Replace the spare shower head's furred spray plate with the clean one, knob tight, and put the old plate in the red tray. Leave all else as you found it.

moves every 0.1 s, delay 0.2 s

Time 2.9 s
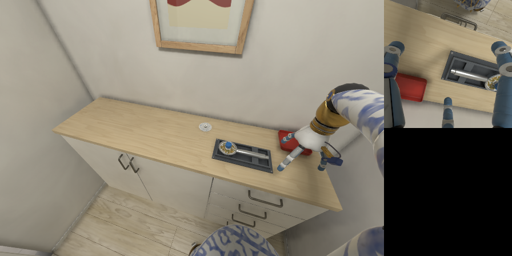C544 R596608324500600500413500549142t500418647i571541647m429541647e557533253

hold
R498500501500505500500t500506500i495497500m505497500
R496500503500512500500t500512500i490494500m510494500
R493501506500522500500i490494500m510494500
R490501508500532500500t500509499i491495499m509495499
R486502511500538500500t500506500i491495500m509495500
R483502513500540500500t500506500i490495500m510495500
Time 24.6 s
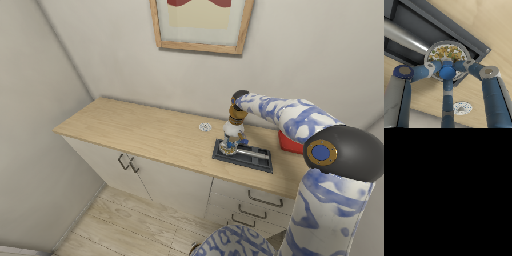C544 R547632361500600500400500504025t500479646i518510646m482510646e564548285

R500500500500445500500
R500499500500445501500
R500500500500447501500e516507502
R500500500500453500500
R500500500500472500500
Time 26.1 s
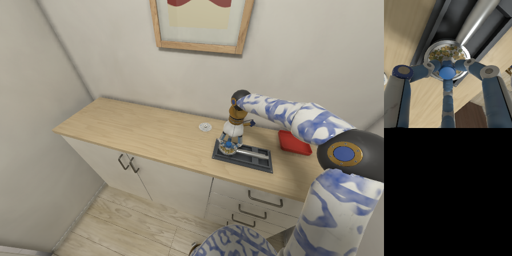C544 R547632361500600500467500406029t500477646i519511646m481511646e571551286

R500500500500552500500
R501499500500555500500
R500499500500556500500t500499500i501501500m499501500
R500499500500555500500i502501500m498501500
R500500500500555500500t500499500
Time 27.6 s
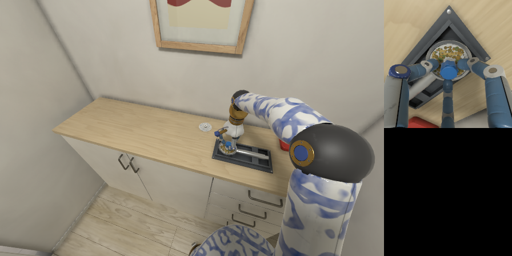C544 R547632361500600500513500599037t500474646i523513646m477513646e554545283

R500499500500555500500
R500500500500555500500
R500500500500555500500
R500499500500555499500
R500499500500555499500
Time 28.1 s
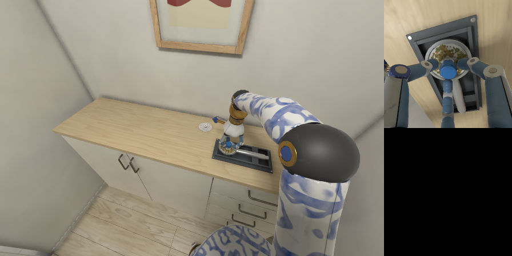C544 R547632361500600500592500538037t500474646i523513646m477513646e549545283

R500500499500555500500
R501500499500551500500
R501500500500545500500
R500500500500528500500
R499500500500509500500
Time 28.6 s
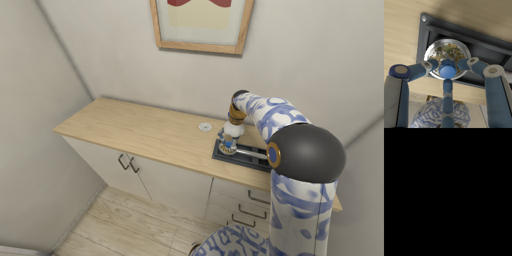C544 R547632361500600500576500435037t500474646i523513646m477513646e543545283

hold
hold
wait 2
Rt500505500i496498500m504498500
R501500500500498500500t500510500i491495500m509495500
R501500500500496500500t500511500i491495500m510495500
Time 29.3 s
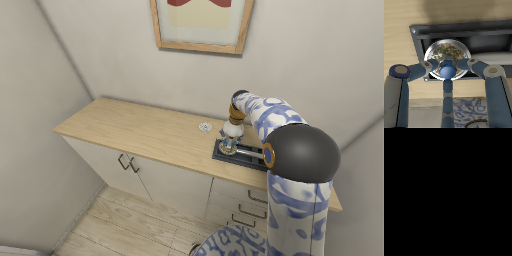C544 R547632361500600500564500423037t500474646i523513646m477513646e543545283

R500499500500493500500t500500499i500500499m500500499
R500500499500478500500t500503497i496497497m504498497
R500501499500461500500t500507495i491494494m509495494
R500499500500452500500t500506497i493494496m509496496
R500499500500447500500t500507498i492494496m509497496
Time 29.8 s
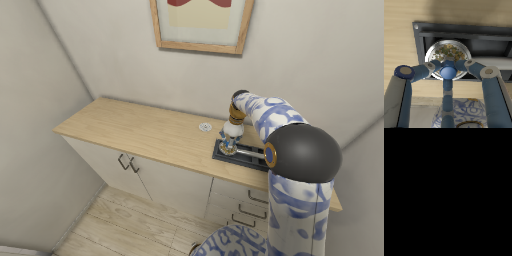C544 R547633361500600500581500442027t500478646i518512646m481510646e544545283

R501499500500446500500t500507497i491493495m510496495
R500499500500445500500t500508497i490492495m511496495
R500499500500444500500
R500499500500445501500
R500499500500444501500
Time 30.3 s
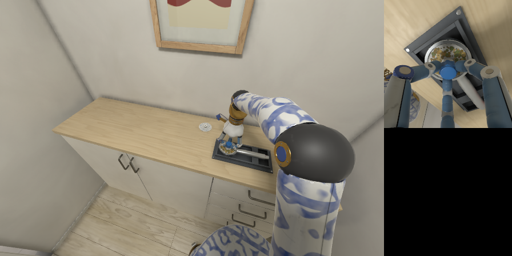C544 R547633361500600500593500537025t500479645i518511645m482509645e549545283

R500499500500445500500e513501501
R500499500500446500500
R501499500500445500500
R500499500500445500500
R499500499500444500500i490492495m511497496
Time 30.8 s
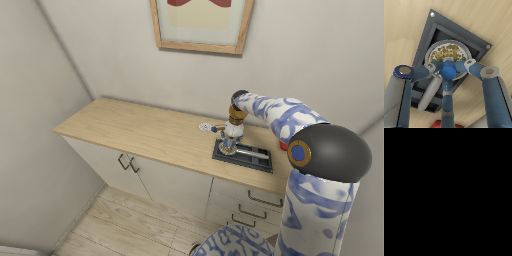C544 R547632361500600500524500597025t500479645i518511645m482509645e554545283

R500500500500445500500
R500499500499445500500
R500499500499445500500
R500499500500445501500
R500499499500445501500
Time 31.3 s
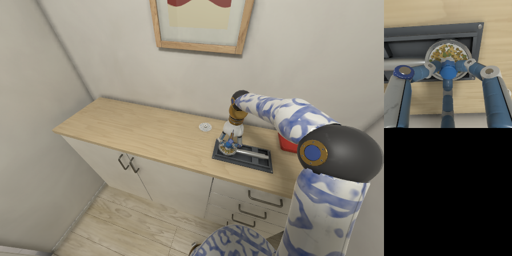C544 R547632361500600500428500569025t500479645i518511646m482510645e559547284

R500500499500445500500
R500500499500445500500
R500500499500444500500
R500500499500445500500
R500500499500446500500
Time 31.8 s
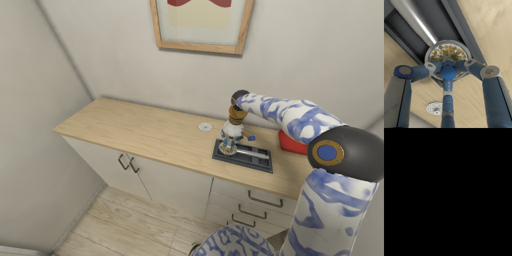C544 R547632361500600500407500463025t500480645i518511646m482510645e567549285

R500500499500448500500
R501500499500453501500
R501500500500472501500
R500500500500490500500
Ri490491494m511498495
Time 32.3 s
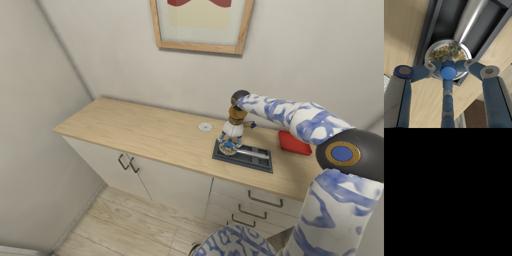C544 R547632361500600500469500405025t500479646i518511646m482510645e572551286

Rt500504498i494493496m507500497
hold
Ri494494497
R501500500
hold
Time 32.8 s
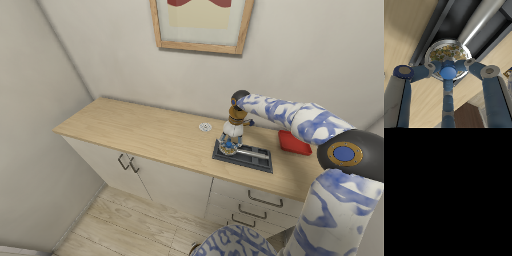C544 R547632361500600500477500403026t500479645i519510645m483510645e572551286

hold
R501500500500501500500t500502499i497497498m503499499
R501500500500502500500t500499500i500499500m500499500
R501500500500504500500i501500500m499500500
R501500500500507500500t500498500i501501500m499501500
R500500500500522500500t500498500i502501500m499501500
R500500500500539500500
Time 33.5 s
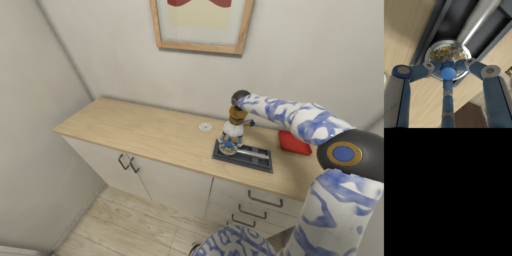C544 R547632361500600500473500404029t500477646i520511646m481511646e572551286

R500500500500549500500
R500500500500553500500
R500500500500555500500
R500499500500555500500m499500500
R500499500500554499500t500499500i501501500m498501500
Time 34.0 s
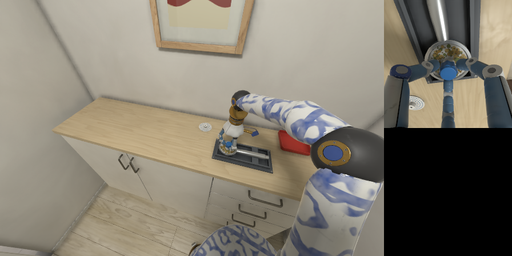C544 R547633361500600500407500463032t500476646i522512646m480512646e566548285

R500500500499555500500t500498501i501501501
R500500500500555500500m498501501
R501500500500554500500t500498501i501501501m498501501
R500499499500555500500
R500499500500555500500
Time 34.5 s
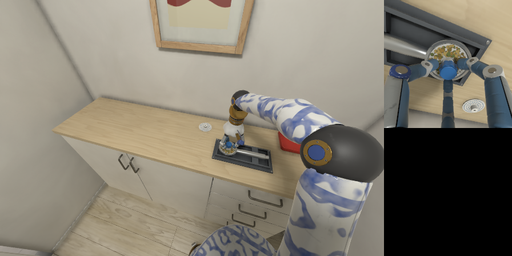C544 R547633361500600500421500562036t500474646i523513647m478513646e559546284

R500500500500554500500
R500500500500555500500
R500500500500555500500
R500500500500555500500
R500500500500555500500
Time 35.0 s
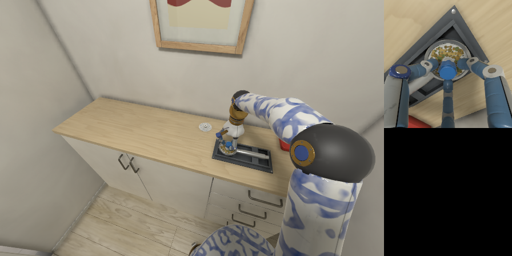C544 R547633361500600500503500600037t500473647i523513647m477513647e555546283

R500499500500555500500
R500499500500554500500
R500500500500555500500
R500500500500554500500
R500499499500554500500
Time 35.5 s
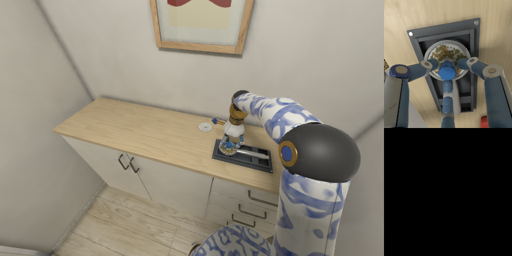C544 R547633361500600500588500547037t500473647i523513647m477513647e550545283

R500499499500555500500
R500500500499555499500
R500500500499552499500e495501501
R500500500500546500500
R501500500501528500500
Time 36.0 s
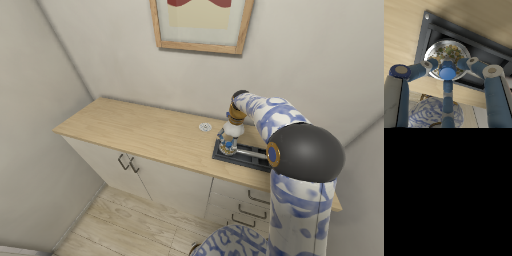C544 R547633361500600499580500441037t500473647i523513647m477513647e544545283

R500500500
R500500500500501500500
hold
Rt500503500i497499500m502499500
R500499500500499500500t500508500i492496500m507496500
R500499500500498500500t500512500i489494500m510494500
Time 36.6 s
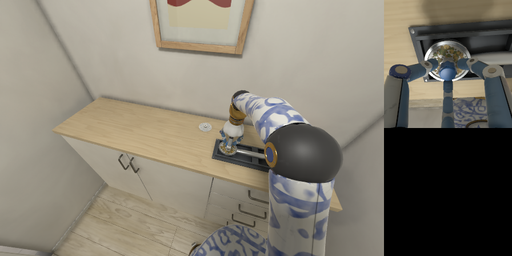C544 R547633361500600500563500423037t500473647i523513647m477513647e544545283

R500500500500497500500t500502499i497498499m503498499
R500500499500493500500t500503497i495497496m506496496
R500501499500478500500t500506495i490494493m511494493
R500500500500461500500
R500499500500451500500t500506498i492495496m509496496
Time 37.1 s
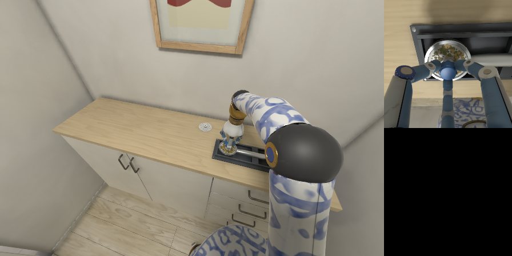C544 R547633361500600500571500429027t500478646i518511646m480510646e544545283

R500499500500447500500t500507498i491494496m510496496
R500499500500445500500t500508497i490493495m512495495
R500499500500445500500t500509496
R500499500500445501500m513495494
R500499500500444501500
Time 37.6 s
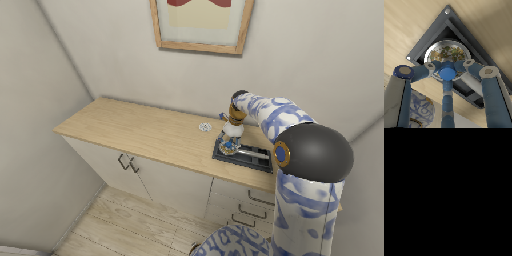C544 R547633361500600500599500517026t500479646i517510646m481510646e549545283

R501499500500445500500i489492494
R500499500500445500500
R500499500500445500500
R500499500500445500500
R500499500500444500500
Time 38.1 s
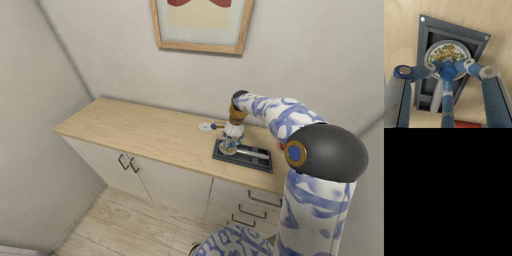C544 R547633361500600500544500590026t500479645i518510646m481511646e553545283

R500499500499445500500
R500499499499445500500
R500499500500445501500
R500499500500444501500
R500499500500445500500
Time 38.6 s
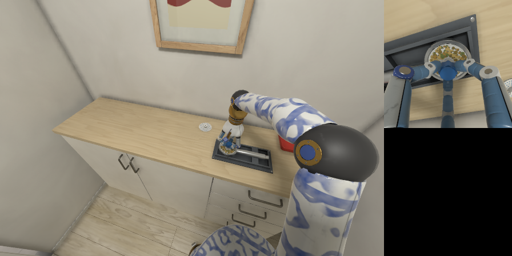C544 R547633361500600500445501584026t500479645i518510646m481511646e558546284

R500499499500445500500
R500499499500444500500
R500499500500446500500
R500499500500445500500
R500500500500446501500
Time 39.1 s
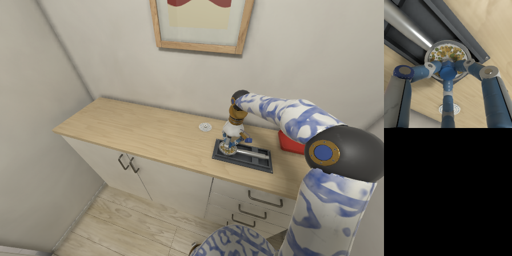C544 R547632361500600500401500484025t500479645i518510646m482511646e565548285

R500500500500446501500
R500500500500448500500
R500500500500454500500e514507502
R500498500500472500500t500508497m511493495
R501496500
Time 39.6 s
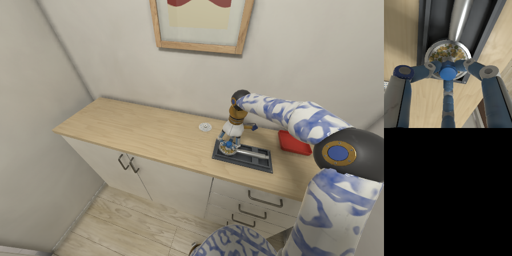C544 R547632361500600500453500412025t500479645i518510646m482511646e570550286

R500496499500499500500t500506497i490494495m509494496
Rt500505498i492496496m507496497
hold
hold
R499493500
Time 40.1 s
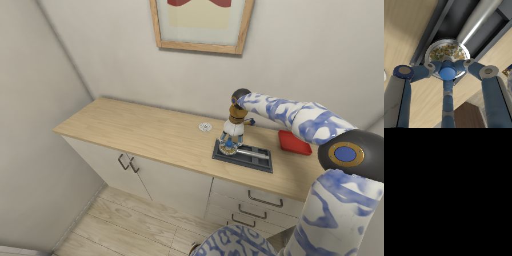C544 R547631361500600500476500403026t500479646i518510646m482510646e572551286

R497487501
R486487504
R473491507
R462496509
R457500511
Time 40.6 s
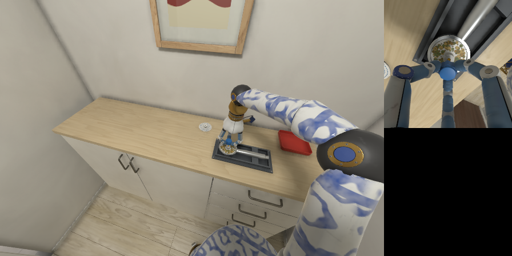C544 R544627362500600500476500403026t500479646i518510646m482510646e571551286

R455506511
R458512511
R469523508
R481531504
R492529501t500508497i491495496m509495496
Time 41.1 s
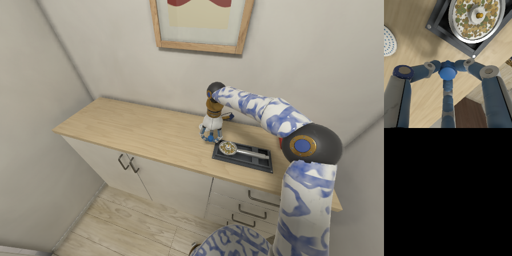C544 R520630368500600499476499403026t500479646i518510646m482510646e558558298

R497523500i489494495m510494495
R500515500i491495496m509495496
R501509500t500505498i493496497m507496497
R501505500
R500503500
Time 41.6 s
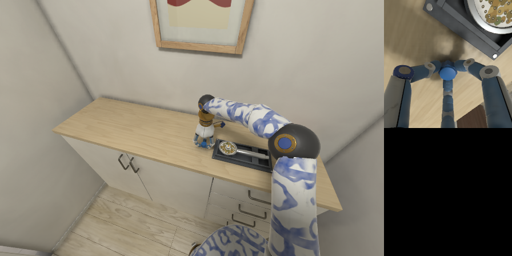C544 R517643368500600500476500403026t500479646i518510646m482510646e558562301

Rt500506498
hold
hold
R501500500500499500500t500503499i496498499m503498499
Rt500500499i499500500m501500500
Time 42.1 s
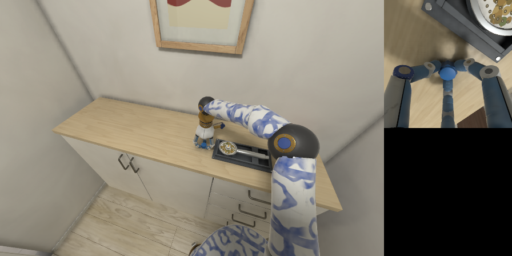C544 R517644369500600500476500403026t500479646i518510646m482510646e558562301

R500500500500499500500t500499500i501500500m499500500
R500500500500499500500t500498500i502501500m499501500
R500500500500498500500t500498500m498501499
R500499499t500497500i502501500m498501500
R500493499t500496500i504502500m497502500
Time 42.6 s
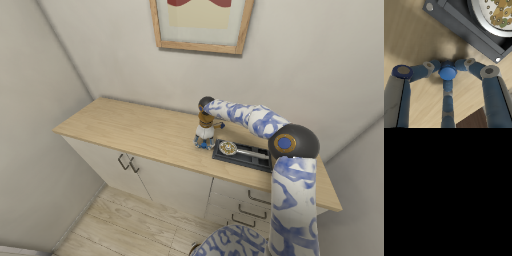C544 R517644369500600500478500402030t500477646i520511646m480511646e558562302

R500485500i504503500m496502500
R501474500t500497500m497502500
R504466499500501500500t500498501m498502501
R516465496
R529469493m499501501
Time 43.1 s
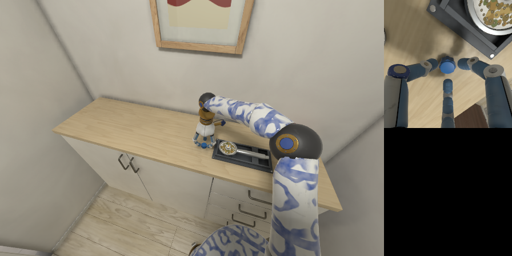C544 R517635368500600500479500402039t500472646i524514646m476514646e558559299

R540480490
R545493488
R548502487500501500500
R544507489
R530518492
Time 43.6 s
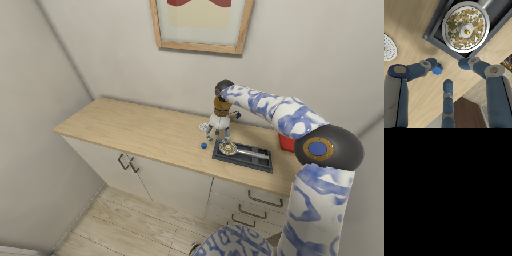C544 R534625364500600500478500402041t500471647i525514646m475515647e566552290

R513527496499501500500
R504523499
R501515500
R500508500
hold
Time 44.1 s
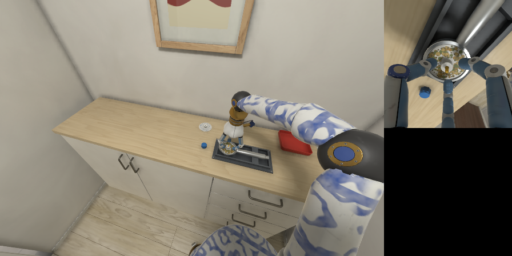C544 R547634360500600500476500403041t500471647i525514646m475515647e573551286

hold
R500500500
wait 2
Rt500503500i498499501m503498500
Rt500509500i494496501m507495500
Rt500512500i490494500m511493500
Rt500513500i489494500m511493500
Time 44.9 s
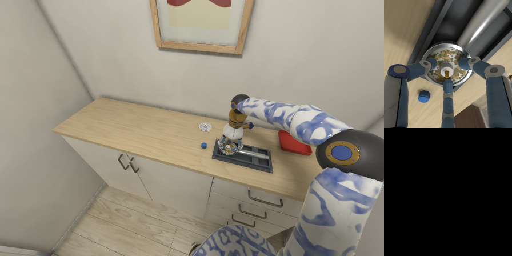C544 R547637361500600500476500403039t500473647i524514647m476514647e573552287

Rt500503499i495498498m504498498
Rt500505497i492496496m507496496
Rt500508495i490494494m511493493
Rt500508496i492495496m510494495
R500499500t500505498i495497498m507495497
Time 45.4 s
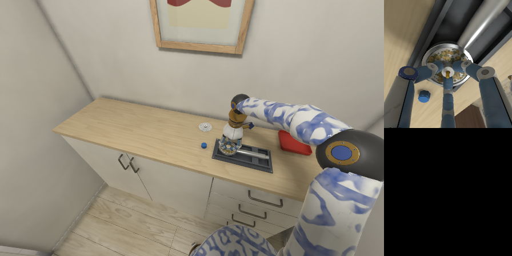C544 R547637361500600500476500403018t500483646i514508645m485509646e573552287

R500493500t500505498
R500486500
R500478499
R500474500
R500478500
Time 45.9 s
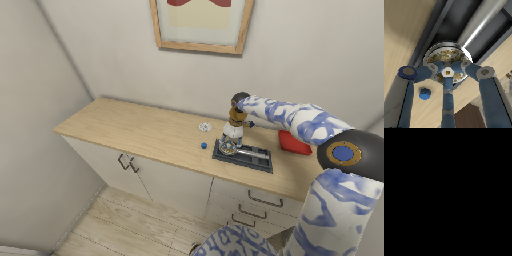C544 R547632361500600500476500403017t500483646i514507646m485509646e572551285

R500485500
R500491500
hold
R500499500
hold
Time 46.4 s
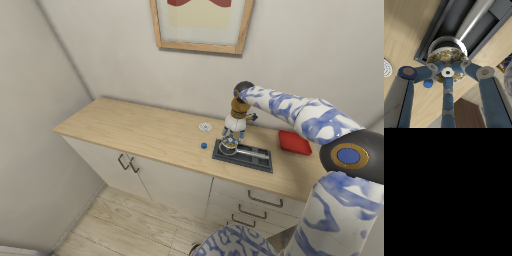C544 R547623361500600500476500403017t500483646i514507646m485509646e571549284

Ri494498497m506494496
hold
hold
R502499498 B501500502
R505499497500501500500 B502501505
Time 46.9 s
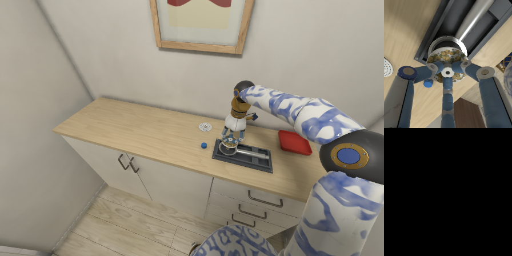C544 R547623361500600500476500403017t500483646i513508645m485508646e571549284

R508500495500502500500 B504502508
R510500493500503500500 B505504510
R513500491500503500500 B506504513
R516499490500503500500i496497498 B508505516
R518500488500504500500e507495487 B509505518
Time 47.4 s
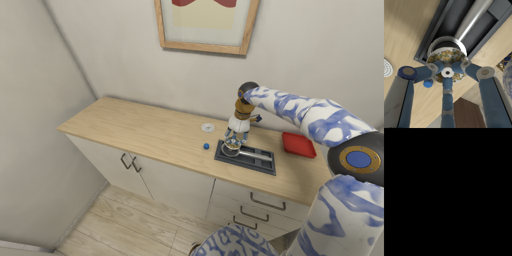C544 R551623358500600500473500404017t500483646i513508645m485508646e572548281

R519500487500504500500 B509506520
R520499485500504500500 B510506522
R519499485499504499500 B510506522
R520500485499505499500 B511506522
R520500484500505500500 B511507522
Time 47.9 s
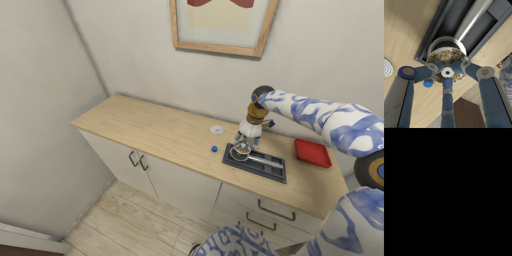C544 R562623350500600500466500406017t500483646i514507645m485508646e575543272

R519500483500504500500 B510507522
R517500485499504500500 B509506521
R516499485499504500500 B509505519
R515499487500503500500 B508505517
R512500489500503500500 B507504514
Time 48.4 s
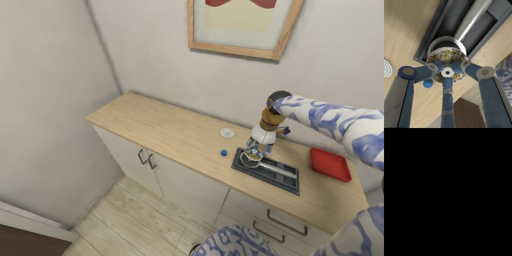C544 R571623342500600500458500409017t500483646i514507645m485508646e575540264

R509499490 B506503512
R508500493500502500500 B504502509
R505500495 B503502506
hold
hold
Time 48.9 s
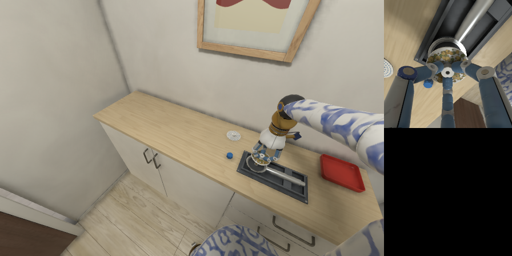C544 R577623337500600500454500411017t500483646i514507645m485508646e573538259

Rt500507497
hold
hold
R508500499500505500500
R518500499500510500500
R530500498500511500500
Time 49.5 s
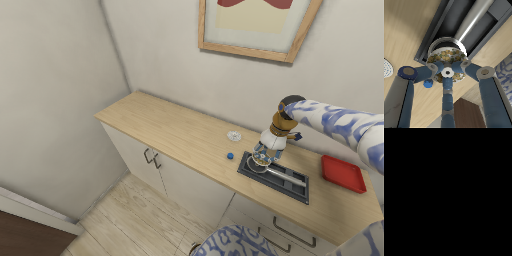C544 R577623337500600500453500412017t500483646i514507645m485508646e573538259

R539500498500511500500
R548500496500511500500
R553501496500511500500
R554501497500512499500
R554501497500512499500
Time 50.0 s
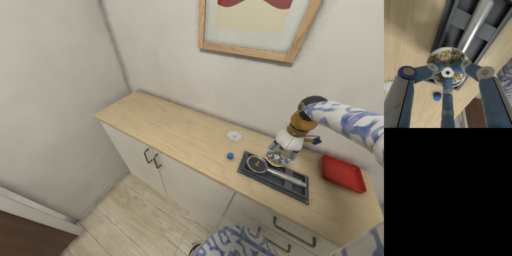C544 R594624336499600500438500422017t500483646i514507645m485508646e578540259

R554500496500511499500t500508496i494497497m508493495
R554500496500511499500t500509496i493496497m509493495
R554501497500511499500m510492495
R553501497500511500500
R553501497500511500500
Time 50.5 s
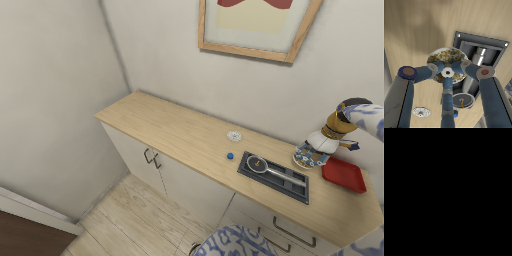C544 R627624333500600500421500439016t500484646i514508645m485508646e593549262

R553501497500512499500i492495496
R553501497500511499500
R552503497500511499500
R544512497500511499500
R533520498500511499500
